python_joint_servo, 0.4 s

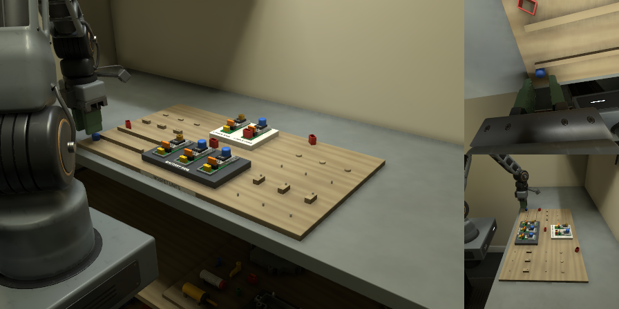R joints -43 21 115 -1 44 47, 356 276 51, 1 0 -100, -6 -100 0, 27. Torso joints 462. Base. Camera -215 -549 426, 72 54 -43, 59 -81 -2
arm.servo_j([-0.754, 0.359, 2.014, -0.014, 0.764, 0.824])
arm.gripper.move(0.027)
torso.move(0.462)
base.move(0.000, 0.000, 0.000)

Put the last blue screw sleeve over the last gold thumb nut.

arm.servo_j([-0.752, 0.364, 2.014, -0.009, 0.758, 0.819])
